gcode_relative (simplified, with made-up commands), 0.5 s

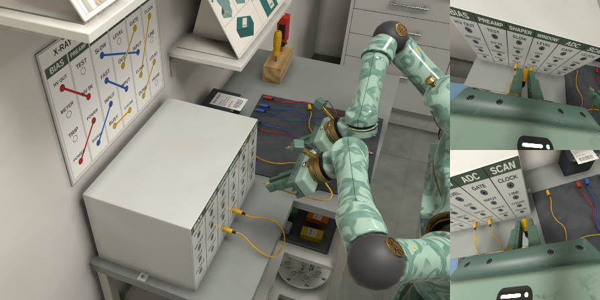R 532 -16 1022, 76 0 -65, -1 -100 0, 12. L 528 190 1068, 77 1 -64, 1 -100 -1, 12. Base. Camera 313 1017 1891, 29 -71 -65, -92 -38 0

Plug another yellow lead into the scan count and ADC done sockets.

T1 G91 G1 X38.3 Y18.3 Z-63.2 A0.0 B0.0 C0.0 S0.0
T2 G91 G1 X0.3 Y4.0 Z-0.6 A-0.1 B0.1 C-0.5 S0.0
